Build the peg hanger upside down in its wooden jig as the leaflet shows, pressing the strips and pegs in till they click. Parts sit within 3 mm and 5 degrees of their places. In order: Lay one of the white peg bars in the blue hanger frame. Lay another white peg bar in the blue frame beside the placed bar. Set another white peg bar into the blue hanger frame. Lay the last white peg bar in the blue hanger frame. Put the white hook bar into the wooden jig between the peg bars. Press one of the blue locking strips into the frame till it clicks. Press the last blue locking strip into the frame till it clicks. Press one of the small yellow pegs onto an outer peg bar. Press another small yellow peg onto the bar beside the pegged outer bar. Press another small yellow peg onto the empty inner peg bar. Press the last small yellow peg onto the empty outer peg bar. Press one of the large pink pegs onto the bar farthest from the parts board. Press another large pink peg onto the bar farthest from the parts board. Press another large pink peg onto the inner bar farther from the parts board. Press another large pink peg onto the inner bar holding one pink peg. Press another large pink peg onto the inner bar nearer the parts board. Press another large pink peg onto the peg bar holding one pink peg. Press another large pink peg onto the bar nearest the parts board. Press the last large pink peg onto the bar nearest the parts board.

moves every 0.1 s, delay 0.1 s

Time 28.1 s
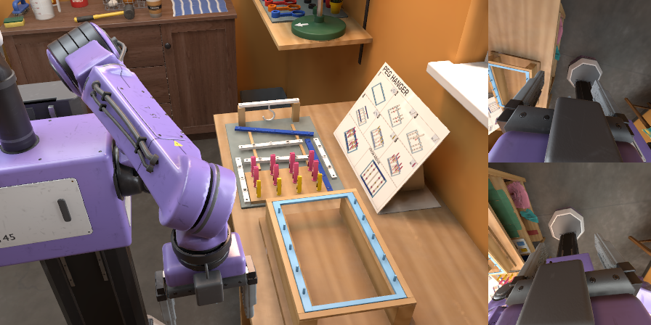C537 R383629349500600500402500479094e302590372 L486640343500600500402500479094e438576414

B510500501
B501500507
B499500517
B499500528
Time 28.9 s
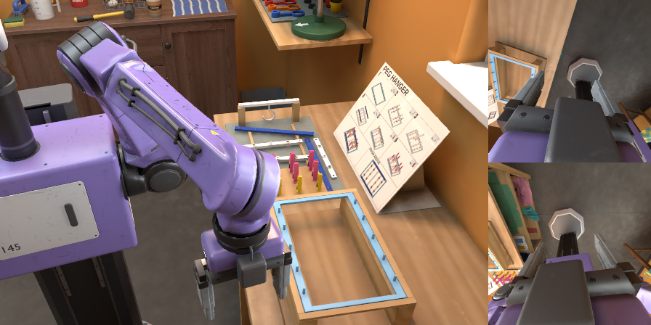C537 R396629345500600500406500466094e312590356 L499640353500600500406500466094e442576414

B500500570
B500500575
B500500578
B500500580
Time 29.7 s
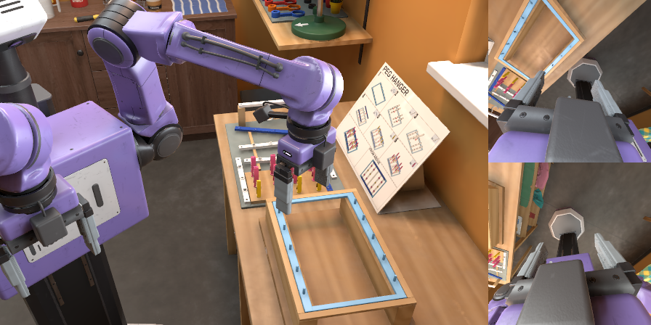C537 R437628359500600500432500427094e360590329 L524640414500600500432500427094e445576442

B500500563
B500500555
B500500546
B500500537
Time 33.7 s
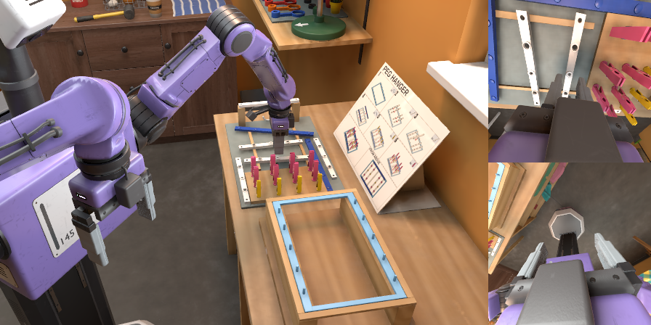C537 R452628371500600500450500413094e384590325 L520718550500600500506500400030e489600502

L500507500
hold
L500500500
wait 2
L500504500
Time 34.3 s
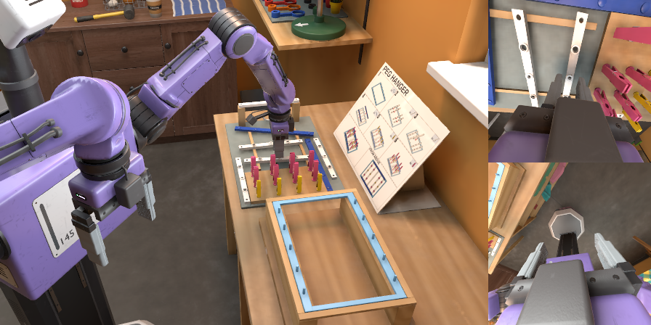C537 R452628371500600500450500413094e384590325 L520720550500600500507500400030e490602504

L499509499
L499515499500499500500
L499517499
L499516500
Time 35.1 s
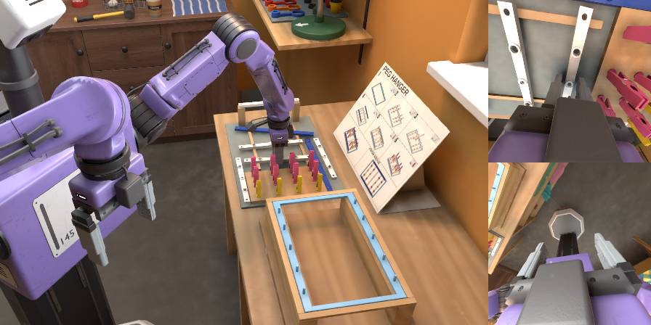C537 R452628371500600500450500413094e384590325 L520727550500600500507500400030e491606507

L500500500500500500478
hold
hold
hold
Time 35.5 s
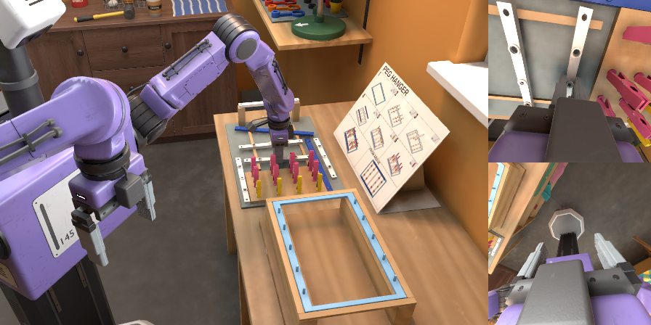C537 R452628371500600500450500413094e384590325 L520727550500600500507500400015e491606507

L500499500
L500493500
L500484499
L501468497e495481483
L501453493
L503442484
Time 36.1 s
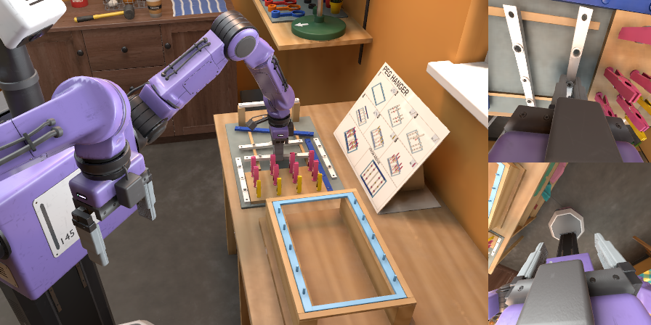C537 R452628371500600500450500413094e384590325 L520721549501600500507500400015e490601503

L506438473
L509442459500499501500
L512451447
L514463437
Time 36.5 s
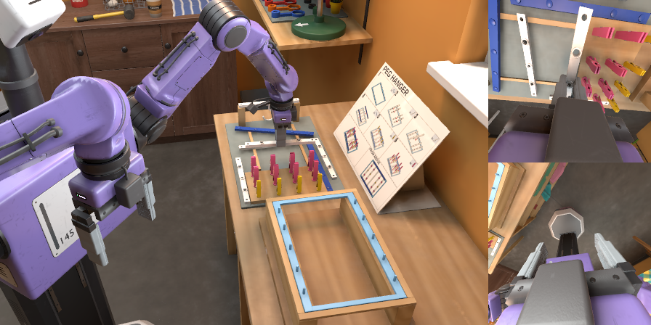C537 R452628371500600500450500413094e384590325 L522705542501600500508500400015e485592493

L516475430499499501500
L516485427e488492449
L517492425499498500500
L517497424
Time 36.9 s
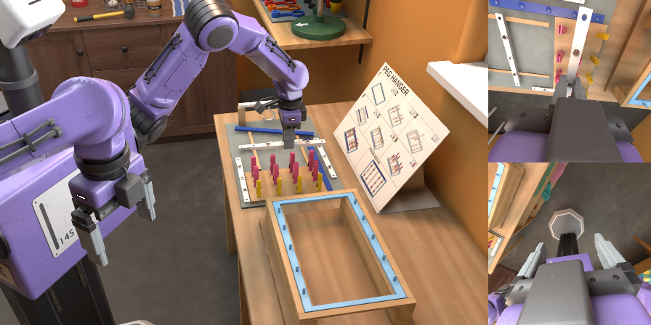C537 R452628371500600500450500413094e384590325 L526695522500600500509500400015e480586477

L518500423
L518501423499499500500
L517502423
L517502423499499500500e492509460
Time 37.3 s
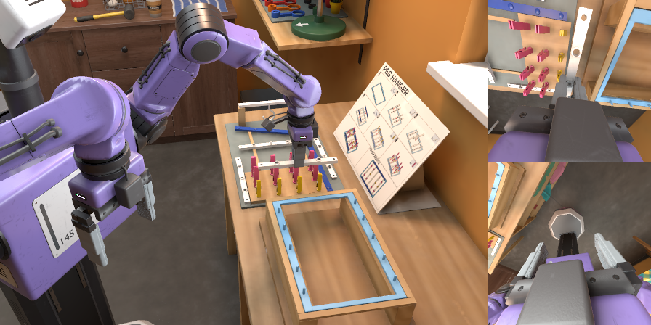C537 R452628371500600500450500413094e384590325 L531694498500600501510500401015e476586462

L517501423
L518501423499499500500
L518502423499499501500e494511472
L518502423e498508484
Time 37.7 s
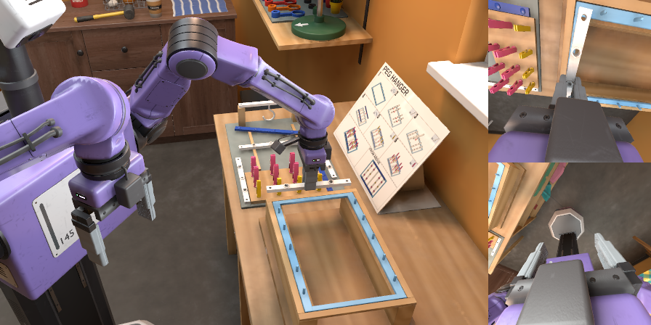C537 R452628371500600500450500413094e384590325 L536694474500600500512500401015e473589450

L517501423500498500500e501507490
L518501423e504507494
L518500424e506511491
L518501424499499500500e511515491
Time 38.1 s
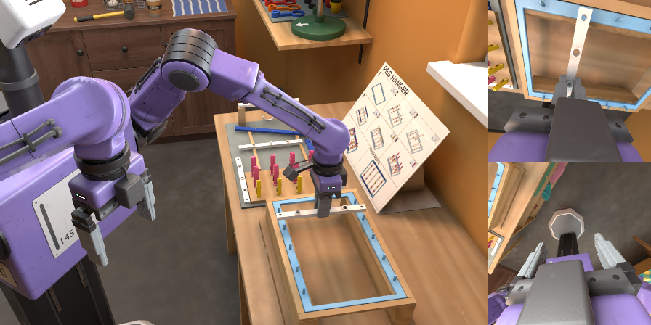C537 R452628371500600500450500413094e384590325 L542694450500600501513501401015e473592445

L518501424499499500500e513519489
L517502426e516521490
L516503430499499500500e516525488
L514505439
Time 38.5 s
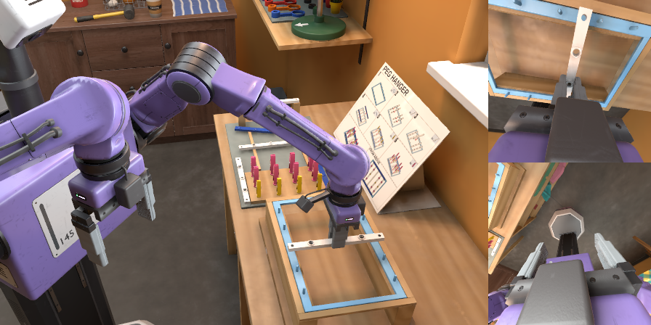C537 R452628371500600500450500413094e384590325 L547695426500600501514501401015e476597441

L512507450
L508509466
L505510480
L502508491
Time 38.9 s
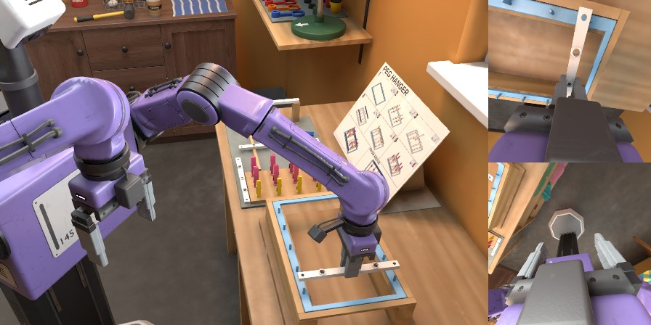C537 R452628371500600500450500413094e384590325 L550697409499600500515501401015e480605437

hold
hold
hold
hold
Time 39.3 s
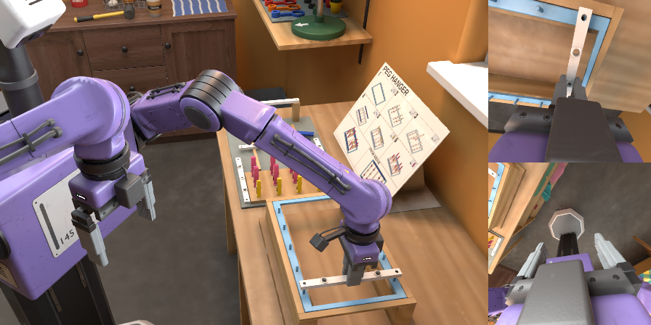C537 R452628371500600500450500413094e384590325 L551699407500600500515500401015e481607437

L500502500
L500504500
L500507500
L500509500
L500511501
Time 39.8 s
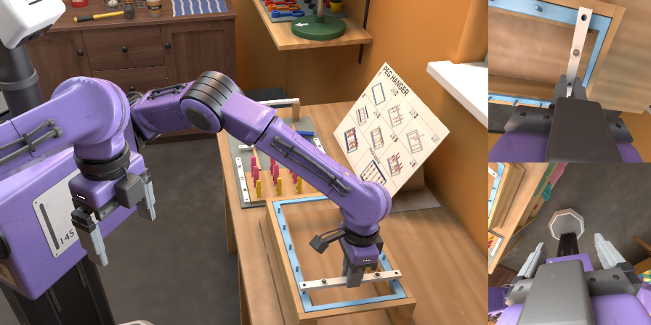C537 R452628371500600500450500413094e384590325 L551700407500600500515500401015e482608436

L500512501
L500511501
L500508500
L500505500500500499500
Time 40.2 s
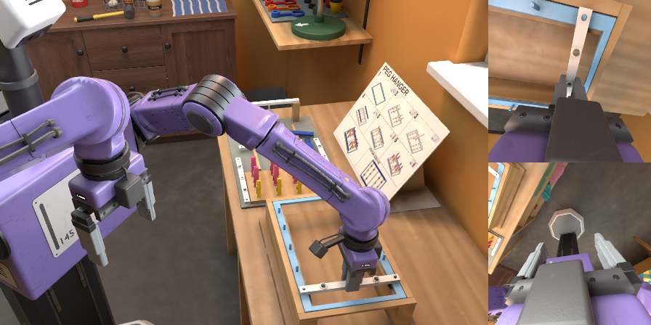C537 R452628371500600500450500413094e384590325 L551704407500600500515500401015e482610436

hold
hold
L500502500
hold
hold
L500500500
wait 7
L500500500500500500515
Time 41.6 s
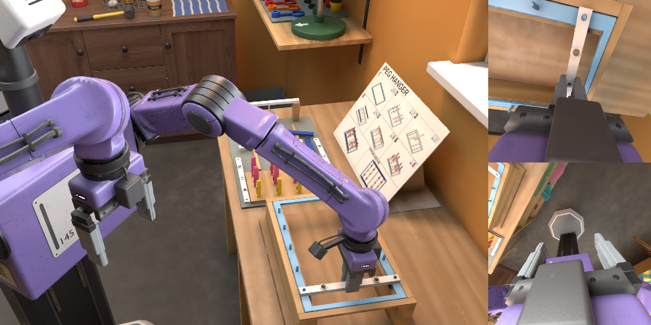C537 R452628371500600500450500413094e384590325 L551704407500600500515500401015e482610436

hold
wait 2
L500499500
L500494500
L499489503
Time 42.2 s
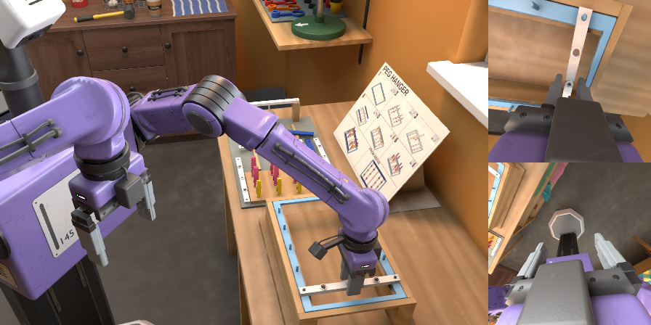C537 R452628371500600500450500413094e384590325 L551704407500600500515500401030e482610436

L496483514
L493480529
L489482546
L486487559
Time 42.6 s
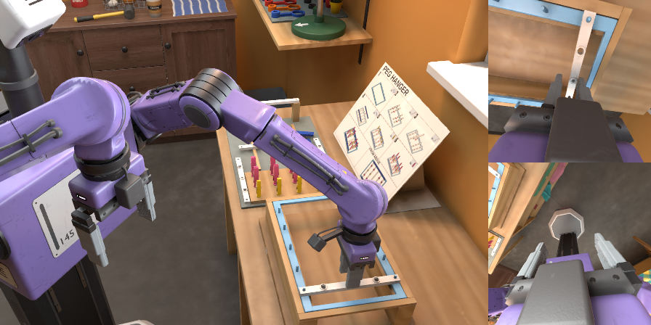C537 R452628371500600500450500413094e384590325 L550700410501600500515500401030e481606437

L483493566
L483497570
L482500571
L482502571
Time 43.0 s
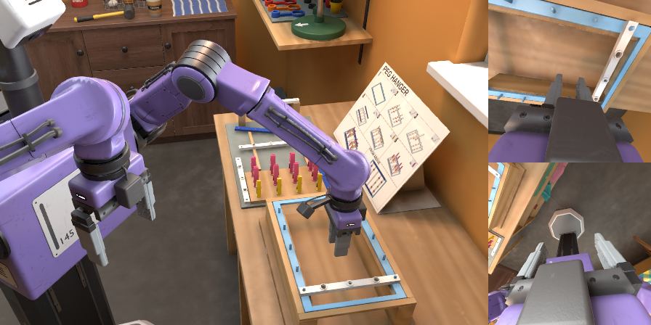C537 R452628371500600500450500413094e384590325 L546696433501600500515499401030e477593448

L482504572e496482528
L482504571
L482505572
L482504571
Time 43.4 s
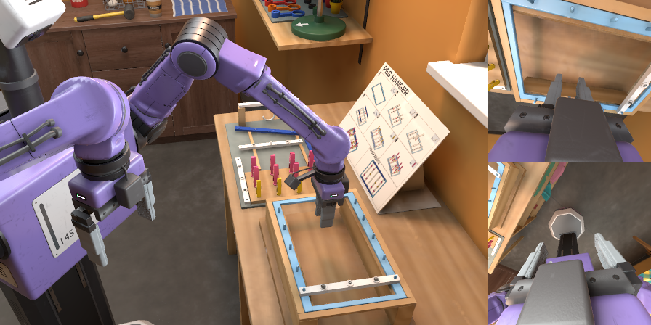C537 R452628371500600500450500413094e384590325 L541697452501600500515499401030e476589455

L481505571
L482505571
L482504571
L482504571
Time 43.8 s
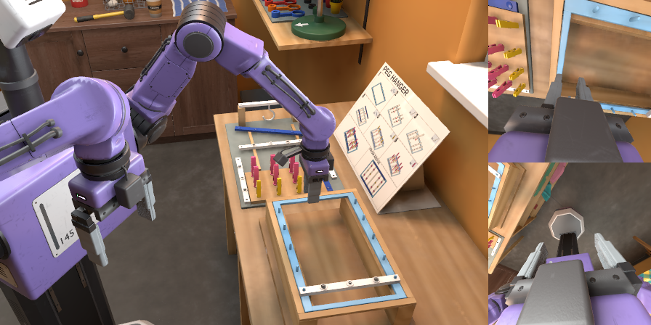C537 R452628371500600500450500413094e384590325 L536699475501600499515499401030e477585466

L482504571
L482505571
L482505572
L482505572
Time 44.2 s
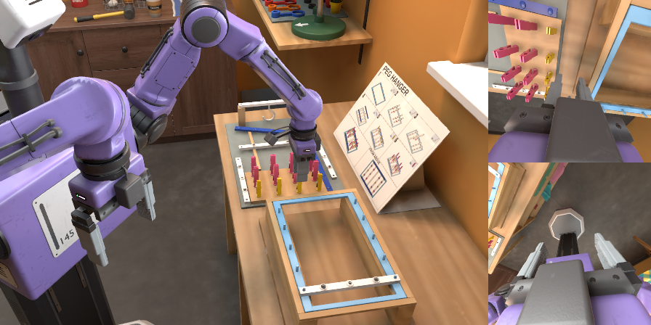C537 R452628371500600500450500413094e384590325 L531700498500600499515499401030e477584479

L482504572
L482504572
L482504571e500509536
L482505571e503512530
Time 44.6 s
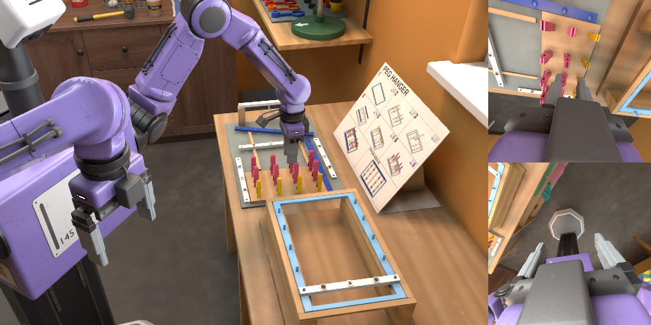C537 R452628371500600500450500413094e384590325 L527701520500600499515499401030e476585493

L483506571e508515526
L483508571e510519525
L483512571e513523526
L483516569e511526531
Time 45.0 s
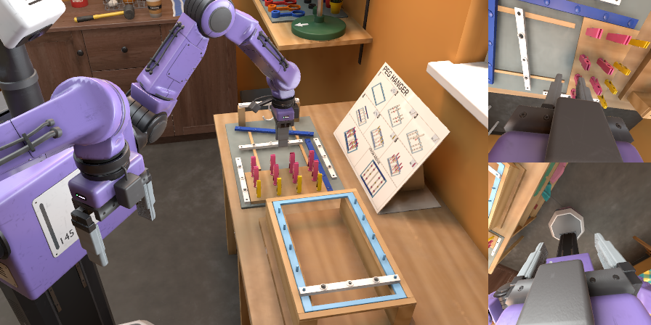C537 R452628371500600500450500413094e384590325 L521704546500600499515499401030e479591505

L484522564
L486528556e508532534
L489532542e510532527
L493533528e510529520
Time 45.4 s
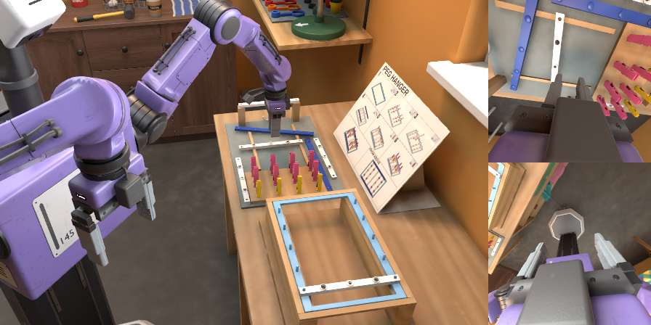C537 R452628371500600500450500413094e384590325 L517710563500600499515499401030e481598513

L497527515
L499520506
hold
L500505500
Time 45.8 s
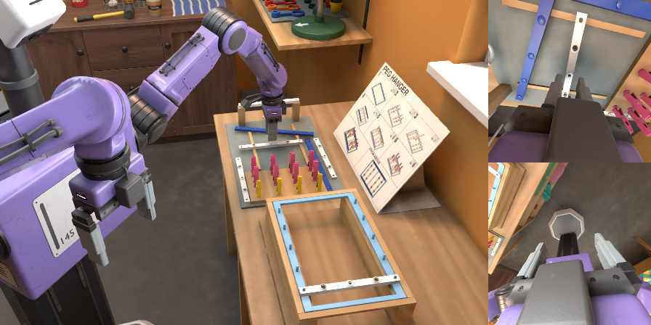C537 R452628371500600500450500413094e384590325 L515719571500600499515499401030e484606518

hold
hold
hold
L500505500
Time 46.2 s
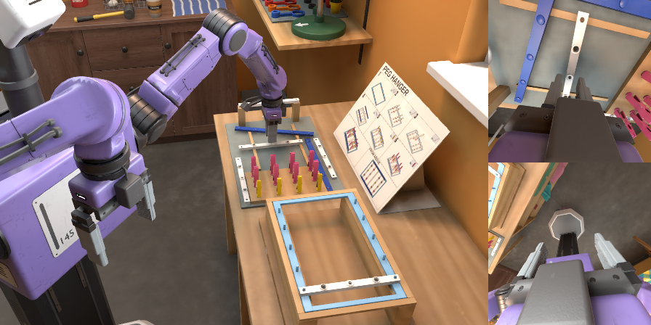C537 R452628371500600500450500413094e384590325 L515720571500600500515500401030e484607519

L500509500
L500515500
L500518500
L500516500
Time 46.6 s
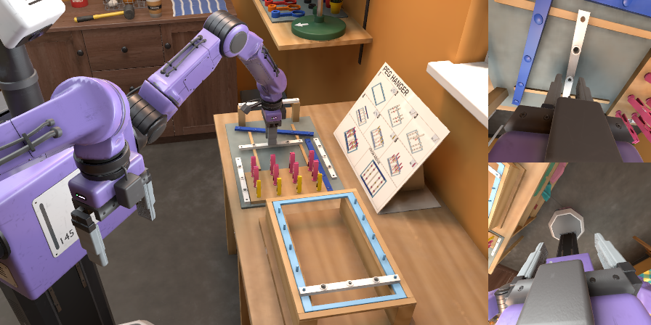C537 R452628371500600500450500413094e384590325 L516723571500600500515500401030e485608520

L499512500
L500507500
hold
L500501500
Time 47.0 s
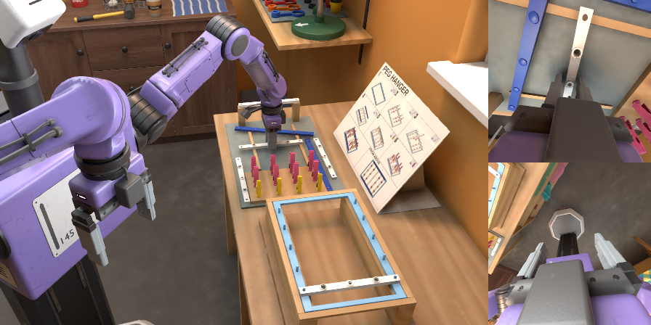C537 R452628371500600500450500413094e384590325 L515727571500600500515500401030e485611521

L500500500500500500478
hold
hold
hold
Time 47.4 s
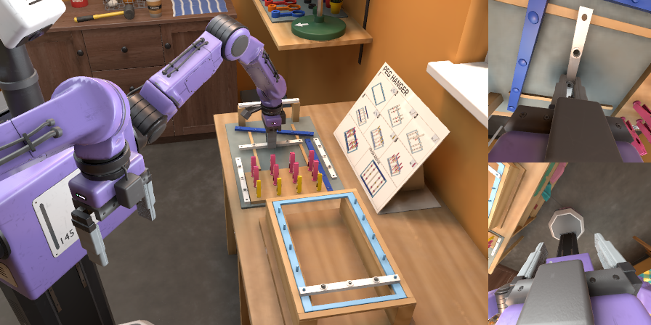C537 R452628371500600500450500413094e384590325 L515727571500600500515500401015e486611521

L500499500
L500493500
L500485499
L501471494
L503459487
L506452474
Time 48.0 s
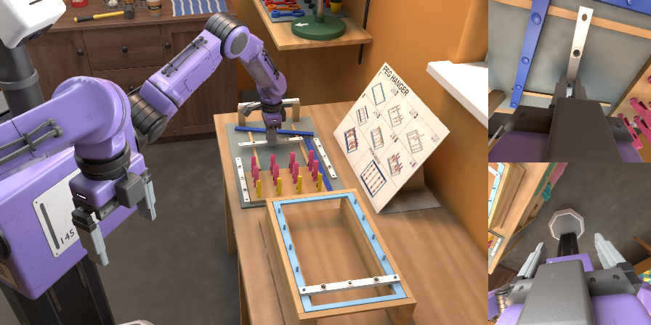C537 R452628371500600500450500413094e384590325 L516724570500600500515500401015e485609520

L509451461
L512458448
L514466439
L516474433
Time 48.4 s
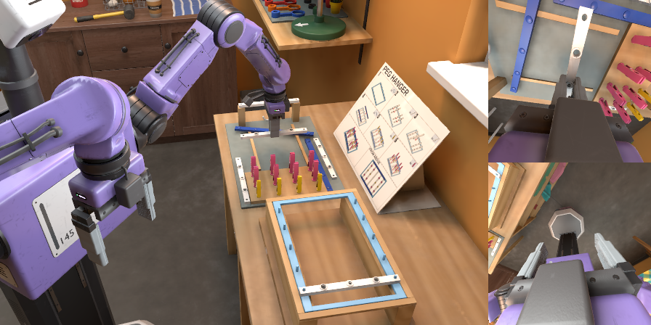C537 R452628371500600500450500413094e384590325 L518709560501600500515500401015e483597509

L516480430
L517485429
L517489428
L517491428e497490451
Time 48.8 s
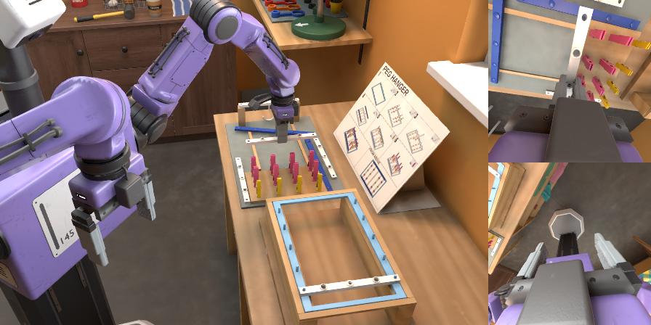C537 R452628371500600500450500413094e384590325 L523701536500600500515500401015e481588490

L517492427
L517492427
L517492427
L517492427
